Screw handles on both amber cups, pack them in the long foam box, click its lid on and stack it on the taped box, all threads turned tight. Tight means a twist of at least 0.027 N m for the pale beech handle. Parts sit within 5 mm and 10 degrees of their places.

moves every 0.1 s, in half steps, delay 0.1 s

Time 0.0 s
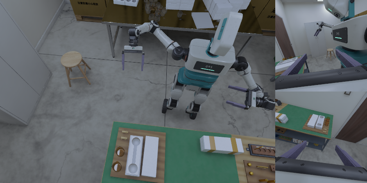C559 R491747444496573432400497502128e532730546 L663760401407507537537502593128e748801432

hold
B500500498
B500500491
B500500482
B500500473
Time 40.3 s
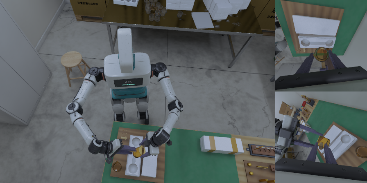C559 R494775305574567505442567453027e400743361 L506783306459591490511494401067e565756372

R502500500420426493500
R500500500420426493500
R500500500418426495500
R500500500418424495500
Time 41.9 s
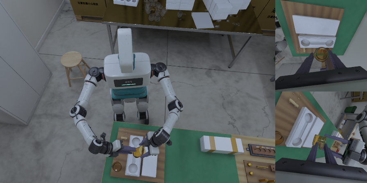C559 R494775305574567505564428525027e403752360 L506783306459591490511494401067e565756372

R500500500500500500483
hold
hold
hold
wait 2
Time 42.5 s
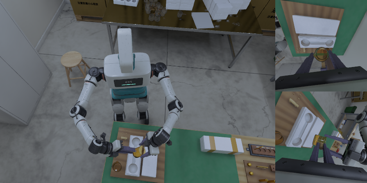C559 R494775305574567505564428525016e403752360 L506783306459591490511494401067e565756372

R500500500506506500494
R500500500534532504500
R500500500566560506500
R500500500580572505500
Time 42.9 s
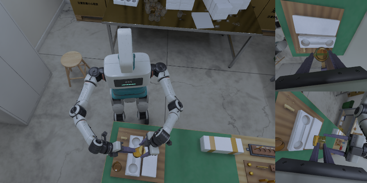C559 R494775305574568505568426501016e403752360 L506783306459591490511494401067e565756372

R500500500582574505500
R500500502582574507500
R500498502582574507500
R500500500582574505500
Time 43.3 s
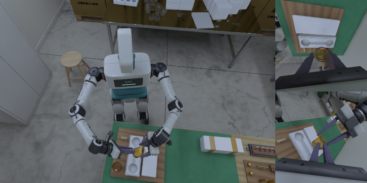C559 R494775305574568505549452427016e402750360 L506783306459591490511495401067e565756372

R500500500582574505500e494482502 Le500500500
R500500500582574507500
R500498500582576507500
R500500500582576507500
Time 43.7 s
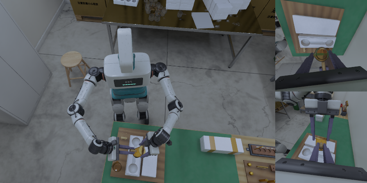C559 R494775305574567505498510401016e401747361 L506783306459591490511494401067e565756372

R500500500582574505500
R500500500582574505500
R500498500582574507500
R500498500582574507500
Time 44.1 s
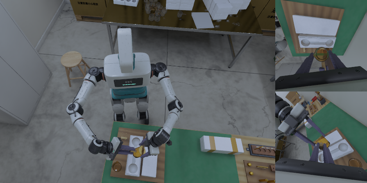C559 R494775305574567505448561440016e400744361 L506783306459591490511495401067e565756372

R500498500582576505500
R500500500582576505500
R500500500582574507500
R500500500582574507500
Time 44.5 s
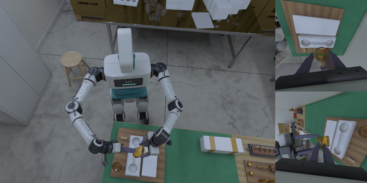C559 R494775305574567505433572519016e400741361 L506783306459591490511494401067e565756372

R500500500582574507500
R498500500582574505500
R498500500582574505500e500476504
R500500500582574507500
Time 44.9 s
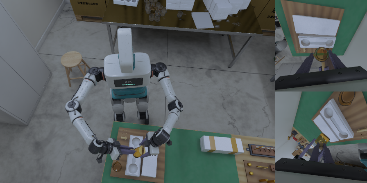C559 R494775305574567505462535585016e400738362 L506783306459591490511495401067e565756372

R500498500582574507500
R500498502582574507500
R498500502576570506511
R500500500548542505500
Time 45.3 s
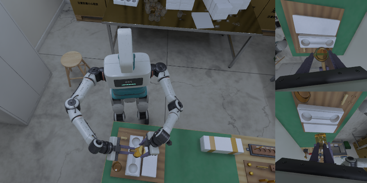C559 R494775305574567505516476596016e400732363 L506783307459591490511495401067e565756372

R500500500518514501500
hold
R498500502494494500500
R500500502466468498500
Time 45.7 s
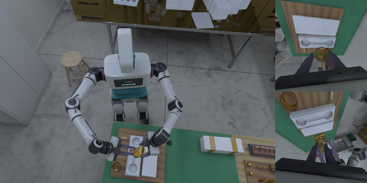C559 R494775305574567505527464589027e401731363 L506783306459591490511494401067e565756372

R500500500436440496500
R500502498420428493500
R500500500418426493500
R500500500418426493500
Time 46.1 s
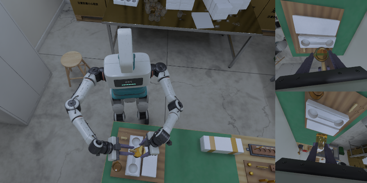C559 R494775305574567505484510598027e400734362 L506783306459591490511494401067e565756372

R500500500418426495500
R500500500418426495500
R500500500418424495500
R500500500418424493500
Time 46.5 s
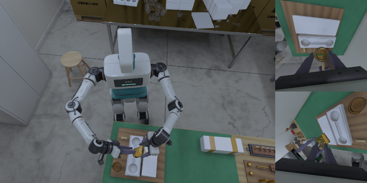C559 R494775305573568505441561553027e400738362 L506783306459591490511494401067e565756372

R502500502418426493500
R500500500418426493500
R500500500418426495500
R500500500418426495500
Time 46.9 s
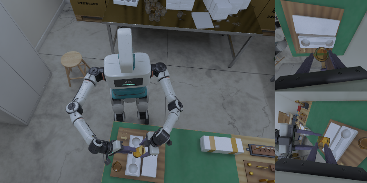C559 R494775305574567505436572472027e400742361 L506783306459591490511494401067e565756372

R502500500418424493500
R500500500420424493500
R500502500420426495500e502504500
R500500500418426495500
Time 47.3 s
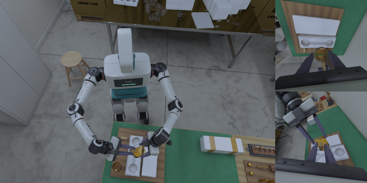C559 R494775305574567505474536410027e401746361 L506783306459591490511494401067e565756372

R500498500418426493500
R500500500418424493500
R500502500424430496500
R500500500452456497500
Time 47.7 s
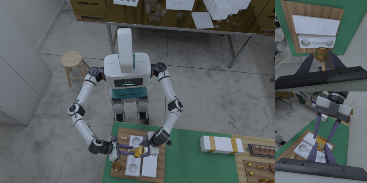C559 R494775305574567505528476407027e401748360 L506783306459591490511494401067e565756372

hold
R500500500498498500500
R500500500500500500482
hold
hold
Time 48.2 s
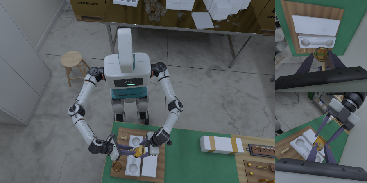C559 R494775305574568505540463416027e402749360 L506783306459591490511494401067e565756372

hold
R500500500506506500500
R500500500532530502500
R500500500560554503500
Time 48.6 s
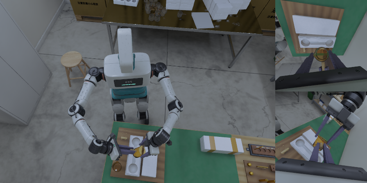C559 R494775305574568505538465415016e402748360 L506783306459591490511494401067e565756372

R500500500572566504500
R500500500574568506500
R500500500576568506500
R500500500576568504500
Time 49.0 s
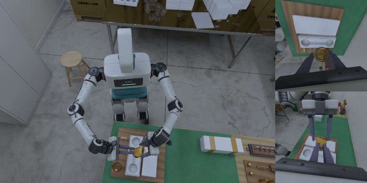C559 R494775305574568505495513401016e401747361 L506783306459591490511495401067e565756372

R500500500576568504500
R500498502574568504500
R500498502574568506500
R500500502576568504500
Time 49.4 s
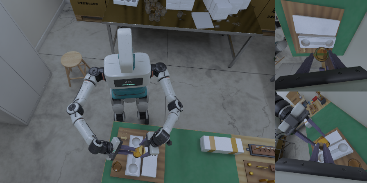C559 R494775305574567505450560438016e400744361 L506783306459591490511495401067e565756372

R500500500576568504500
R500500500576568504500e500476502
R500500500576568506500
R500498500574568506500
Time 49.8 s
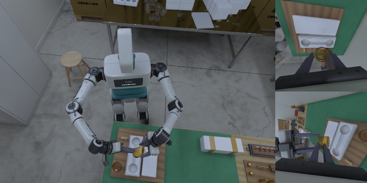C559 R494775305574567505433573509016e400741361 L506783306459591490511494401067e565757372

R500498500574568506500
R500500502576568506500
R500500500576570504500
R500500500576570504500
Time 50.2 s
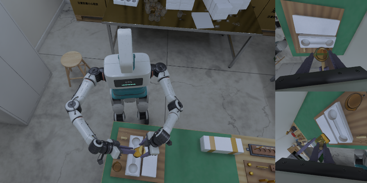C559 R494775305574568505453545575016e400737362 L506783306459591491511495401067e565757372

R500498500576568506500
R500500500570564506500
R500500500544540503500
R498500500516516501500
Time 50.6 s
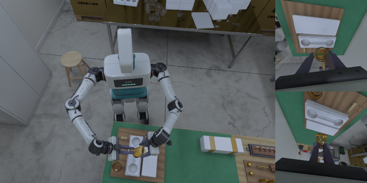C559 R494775305574567505498494600017e400733362 L506783306459591491511495401067e564757372

hold
hold
R500500500500500500511
hold
hold
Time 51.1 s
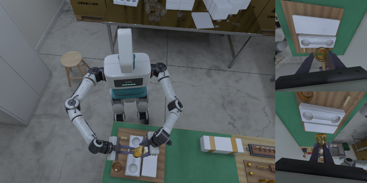C559 R494775305574567505505487599016e400733363 L506783307459591491511494401067e564757372

hold
R496496500
R476478499498498500500
R456462499492492500500 L496500500498502500500
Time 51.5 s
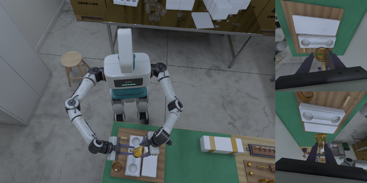C559 R494774305574567505505487599027e400733363 L506783306459591490511494401067e565757372

R450468507472472498500 L484508497494514496500
R455486519452452497500 L472518494488528491500
R464508526442444497500 L465522488483540489500
R474522529440444497500 L463520486479548487500
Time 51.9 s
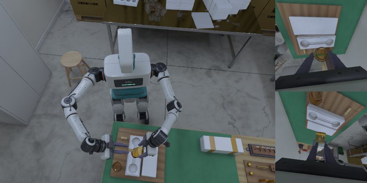C559 R484768307574568506485508599027e393732365 L503785306461592491500490401067e562756372

R480532531438444494500 L469518486479550485500
R484536533438444494500 L475516485479550483500
R488540533438446496500 L477514481479550483500
R490544533438446496500 L479514479479550483500
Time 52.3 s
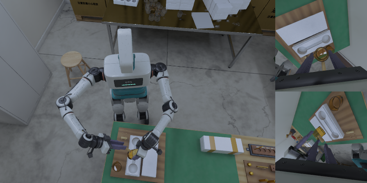C559 R479775313574568505450550571027e384738369 L496790303468594490462478410067e554753370

R492548534438446494500 L483516479479550483500
R494550532436446494500 L485514477479552481500
R494552532436448496500 L489514475479552481500
R494552532436448498500 L492514473479550479500
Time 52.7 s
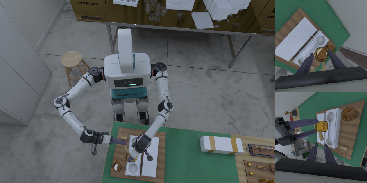C559 R477785320574567503434573516027e376746373 L492793298477596486428473436067e546750369

R494554532436448498500e470530526 L494516472481550479500
R494556534434450498500e472528526 L496516470481550477500
R494558534434450500500 L498520468481548477500
R494560534434450500500 L502524470481546477500
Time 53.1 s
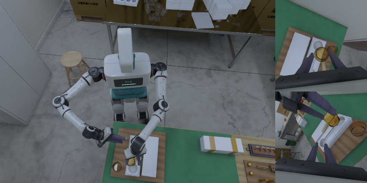C559 R476797327575566498440566455027e369753379 L491796292486597480406480472067e538747369

R494560534436452502500 L506524470485542477500
R494560536438454502500 L507528476487536479500
R492554536444458503500 L507532482491526485500
R490550531452464503500 L507534488494516492500
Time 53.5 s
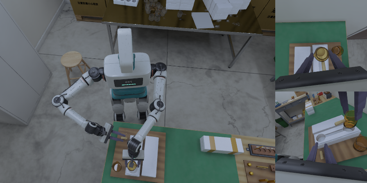C559 R475810335576565493465532412027e364761385 L492802286495596471400496504067e533748369

R492542528462472504500 L502522496
R493532524470480502500
R495518514484488501500 L500500500500500500500
hold
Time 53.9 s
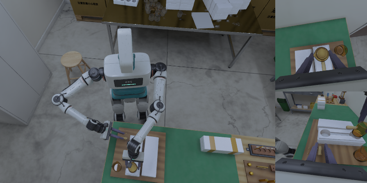C559 R473819341576564490485502401027e361764391 L492807284496595469401500511067e533751369

hold
R500500500
L500502502
L500520502
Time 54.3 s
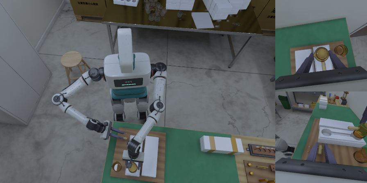C559 R473820342576564490487500401027e361765391 L493807284496595469401500512067e533751369

L502542500
L502552500502500500500
L500550500
L500540500
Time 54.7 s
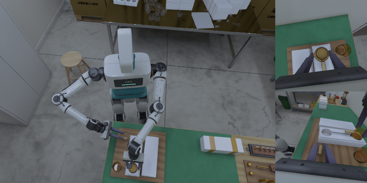C559 R473820342576564490487500401027e361765391 L493816284496595470401500512067e533754369

L500528500
L500514500
L500504500
hold
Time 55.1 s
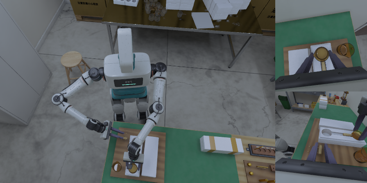C559 R473820342576564490487500401027e361765391 L493821284496595470401500512067e533757370

hold
L500502500
L500500500502500500517
hold
hold
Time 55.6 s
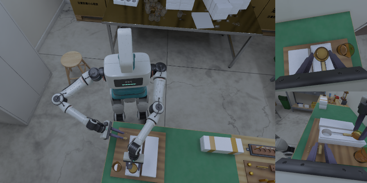C559 R473820342576564490487500401027e361765391 L493821284496595470401499512067e532757370

hold
hold
hold
L500494500
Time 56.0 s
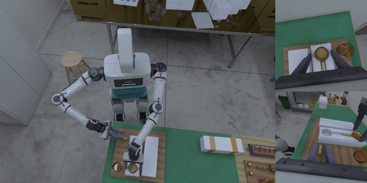C559 R473820342576564490487500401027e361765391 L493821284496596471401499512084e532757370

L502474502
L498454502498502500504
L480448499490516503500
L460452496481534509500
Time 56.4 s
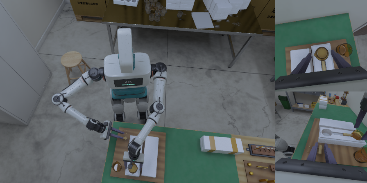C559 R473820342576564490487500401027e361765391 L493815285496595470401500512088e533755369

L448462499477542511500e554520501
L438470504477544513500
L431478508477546513500
L431482512477546513500
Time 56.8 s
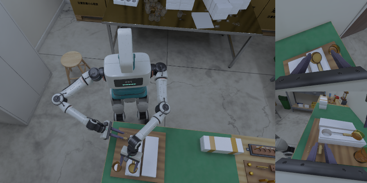C559 R473820342576564490487500401027e361765391 L482807285479589459409497540088e544758369

L435490514479544511500
L443496515481538509500
L457512510488528507500
L474524502492516506500
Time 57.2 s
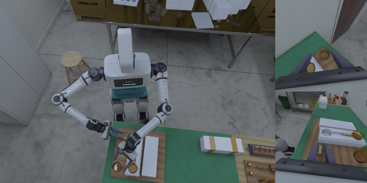C559 R473820342576564490487500401027e361765391 L468804287458580456427499568088e548763370

L486520499496508504500
L496508500
hold
hold
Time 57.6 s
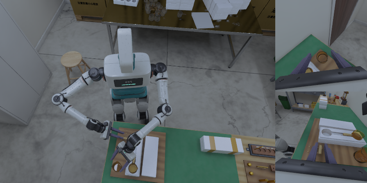C559 R473820342576564490487500401027e361765391 L464808288453577456432500574088e548766371

L498524498500492500500
L494550496500486500500
L490558495500490500500
L492554494500494500500
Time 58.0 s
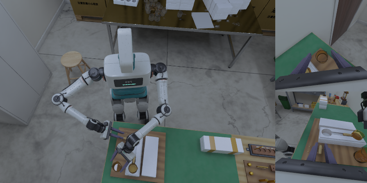C559 R473820342576564490487500401027e361765391 L463815287456577454428500569088e547768371

L496544494
L496534496
L498516498
hold
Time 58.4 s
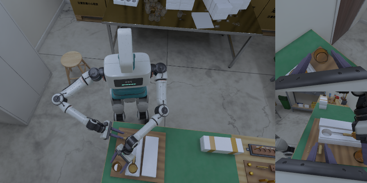C559 R473820342576564490487500401027e361765391 L462823286456577453427500568088e544772372

hold
L500500500
L500502500500500500460
hold
L500500500
